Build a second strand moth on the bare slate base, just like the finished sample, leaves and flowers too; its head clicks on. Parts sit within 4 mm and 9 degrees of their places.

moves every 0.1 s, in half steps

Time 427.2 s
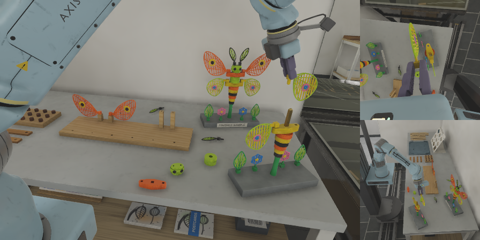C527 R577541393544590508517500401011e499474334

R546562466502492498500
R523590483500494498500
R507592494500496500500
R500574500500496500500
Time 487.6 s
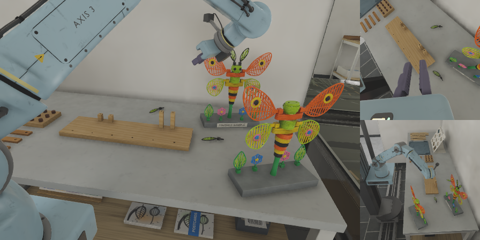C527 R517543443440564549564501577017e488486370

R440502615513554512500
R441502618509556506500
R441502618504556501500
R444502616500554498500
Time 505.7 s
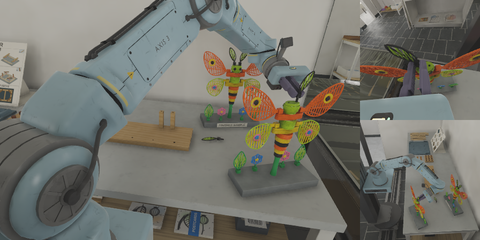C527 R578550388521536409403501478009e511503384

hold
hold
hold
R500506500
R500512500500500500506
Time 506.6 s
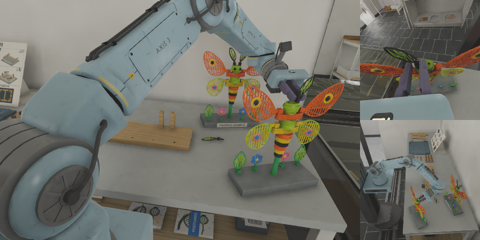C527 R578552388521536409402501478015e512504384

R498498502
R497496507
R493494518
R492490528
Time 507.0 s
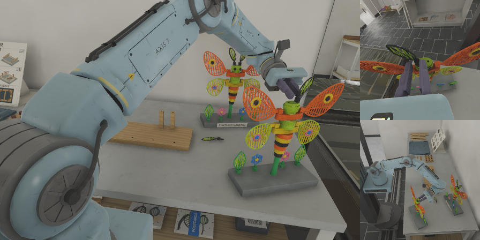C527 R577551390521536409402501478015e511505385

R491486537
R492484538
R493490526
hold
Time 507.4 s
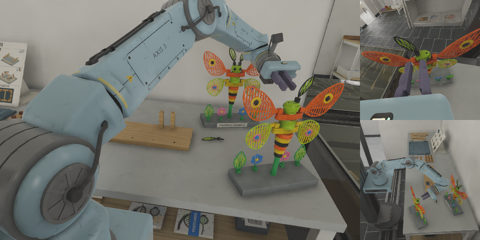C527 R575549397521536409403501478015e509509388

hold
hold
R481496498506508501500
R460494496515518503500
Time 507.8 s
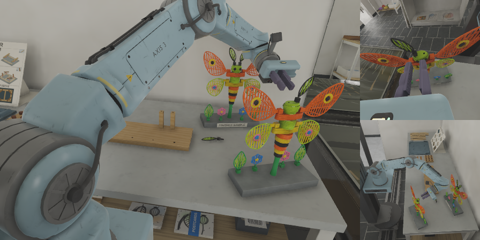C527 R573548397517539410402501482015e509508388

R444512495523530503500
R436538497529538502503
R436552505533542499500
R436552515534546497500e521472471
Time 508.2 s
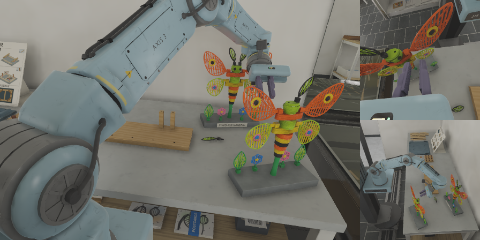C527 R559556397492558419401501510018e509502384

R443550532536550495500
R452544545537550492500
R460538555536548488500
R469534559536548484500
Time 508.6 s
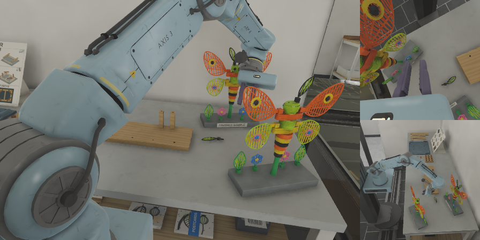C527 R549565408472578444411501546018e513498380

R478530562533548481500
R482526563530548477500
R485524564528548476500
R487524564525548474500
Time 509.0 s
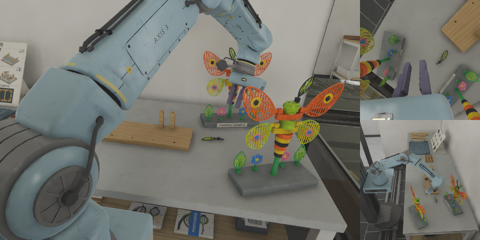C527 R545571421472592474433501575018e510494379

R489522564524548470500
R489522564522548469500
R490526559518548468500
R492532559513548465500
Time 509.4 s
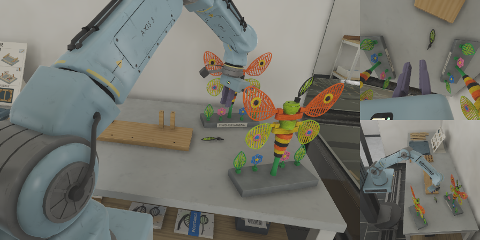C527 R543577435489599496465500594018e501492382

R491536555511548463500
R492546549509548463500
R496556540505548464500
R500566529502548463500
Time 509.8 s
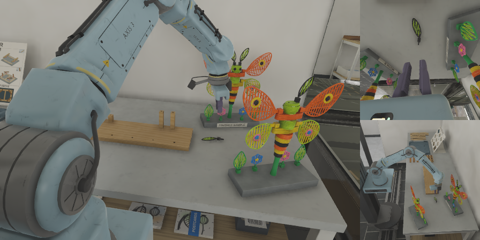C527 R542587445516599500501500600018e487497391

R501576516498548462500
R503582505495544464500e426598556
R502580502494534473500
R502566500496522482500
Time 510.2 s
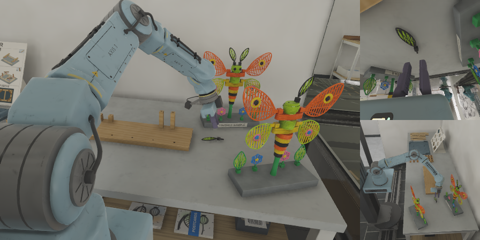C527 R542605446536592489530500595018e473517402

R501538496498512492500
R500512498
hold
hold
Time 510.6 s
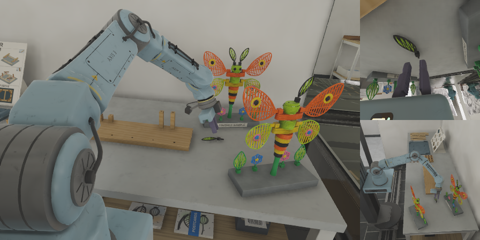C527 R542608446538592487533500594018e471522404

R508518498
R515534495500500498500
R517540494
R514530497502500500495
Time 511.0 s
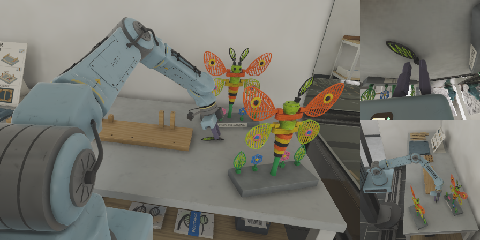C527 R545614445539591487533500594018e473526405

R507516494
R501506496
R497500496
hold
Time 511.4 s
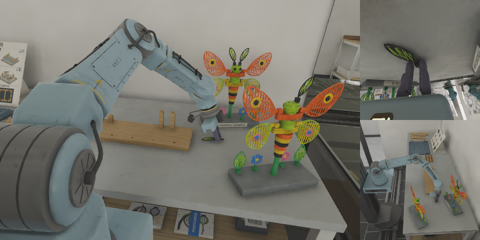C527 R545616444539591488533499594013e474527405

hold
R500500500500500500495
hold
hold
hold
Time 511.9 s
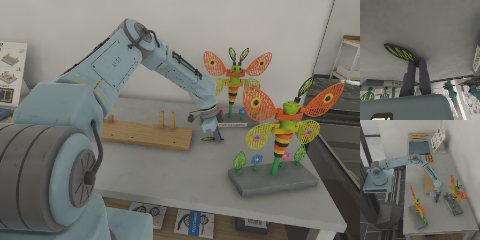C527 R545616444538591488533499594009e474527405

R500498500
R500494500
R500486500
R500476500
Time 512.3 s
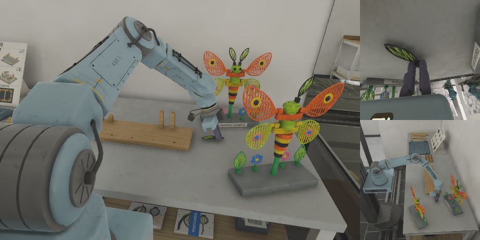C527 R546613444538591488533499594009e474526405

R500472500
R500480500
hold
hold
hold
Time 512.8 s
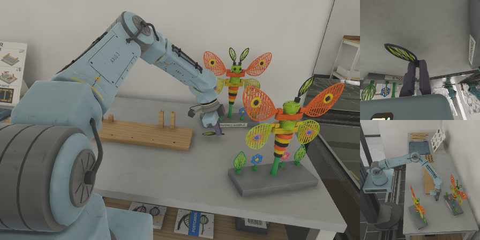C527 R545610444538591488533499594009e474523404

R500470500
R498434500501502504500
R496406501506510517500
R496390501510520529500
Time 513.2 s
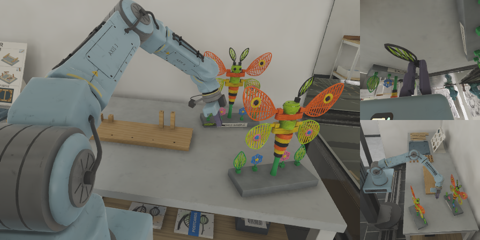C527 R545598445533594488536499593009e475514401

R498382498516526538500
R497384495521528541500
R505388483525530542500
R512400467527530543500
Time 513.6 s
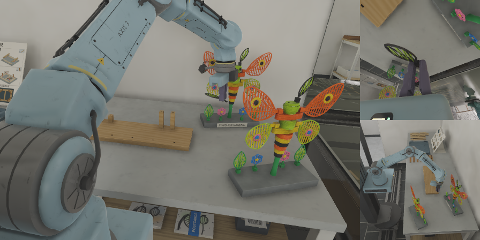C527 R545573443504600499555499584009e487497391

R522416450529530543500
R532432436533530540500
R536444429534530538500
R539452424536530535500
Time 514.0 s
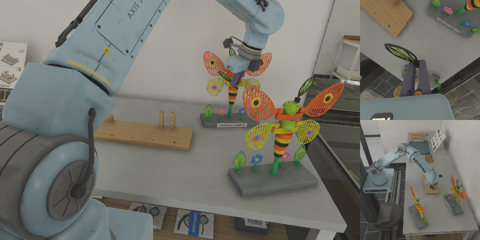C527 R551557430477594525572499569009e499482375

R541456424538530535500
R543454424541530532500
R547450421543530528500e540470426
R548450418542530526500
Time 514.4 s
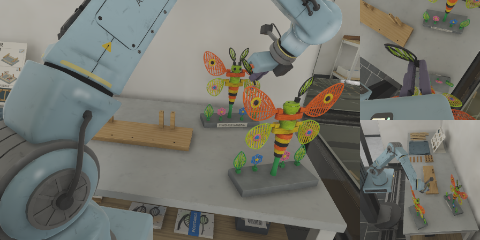C527 R559548415466577554585500553009e509473357

R550452416543530522500
R553456409543530520500
R546484419538524515500
R539516433531520512500
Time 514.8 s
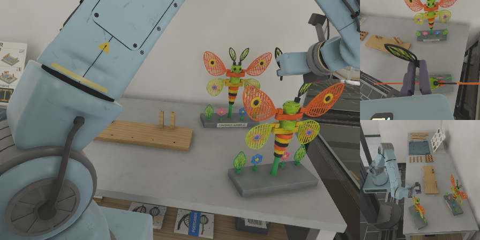C527 R571538394473546584595500530009e518470342

R526542458522514508500
R514552479515510505500
R505536495509504502500
hold
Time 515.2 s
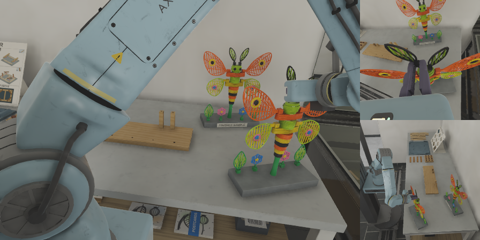C527 R575547388478534591597501523009e526475339

R498500498500500500500
hold
R500502500
R500504500
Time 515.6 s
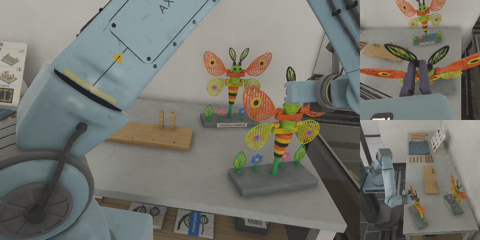C527 R575547388478534592597501523009e526475339

R500506500498502498500
R500508498
R498508498500500500500
R500512500
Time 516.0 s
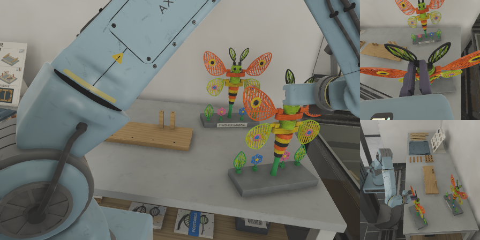C527 R575548388479535591598500522009e526476339

R500514500
R500508500
hold
hold
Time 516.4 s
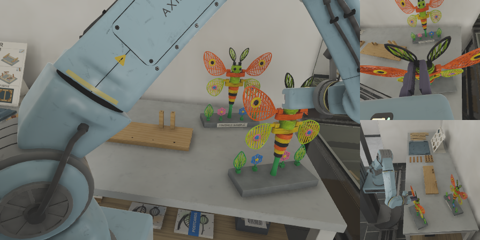C527 R575550388479535591598501522009e527477340

R500506500
R500512500500500500506
hold
hold
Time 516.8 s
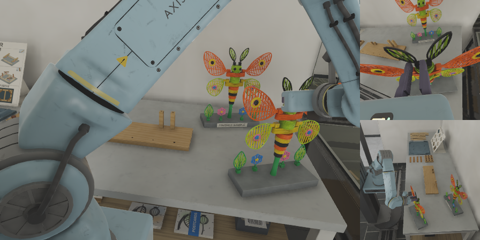C527 R575552388479535591597501522015e528477340

hold
hold
R502500498
R503498493
R505494483
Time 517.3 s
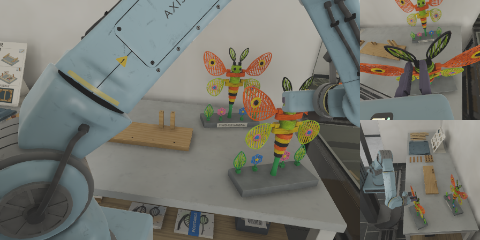C527 R575552387479535591598501522015e528477340

R507488474
R509486463
R510484459
R506490472
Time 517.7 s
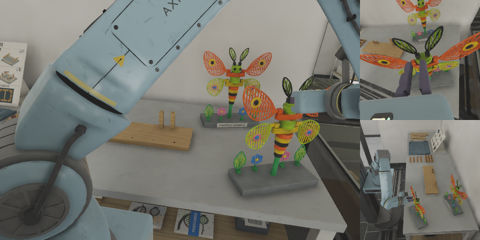C527 R577549380479535591598501522015e529476335

hold
hold
hold
R503480487
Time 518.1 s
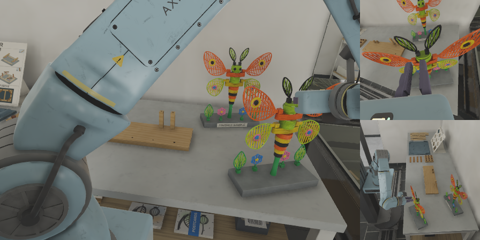C527 R577549379479535591597501522015e529476334

R506460472500500500540
R510442451500500500540
R516434438500500500540
R514446440500500500540
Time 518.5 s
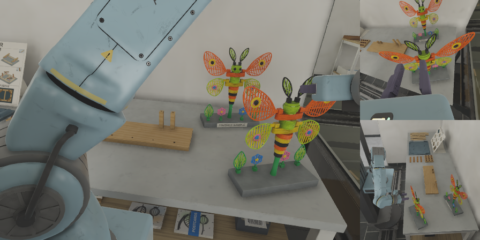C527 R579537369479535591598501522041e526471327

R511466455500500500531
R506484478
hold
R500500500
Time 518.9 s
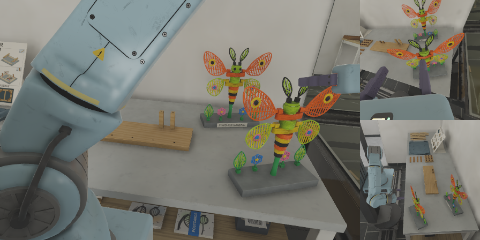C527 R581532363479535591598501522072e525469324

hold
hold
hold
hold
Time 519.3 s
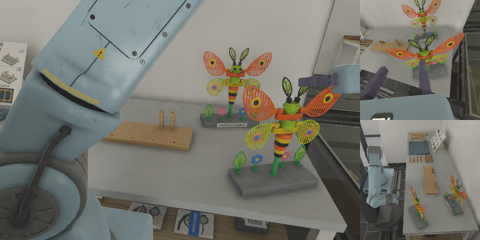C527 R581532363479535591598501522072e525469324

hold
hold
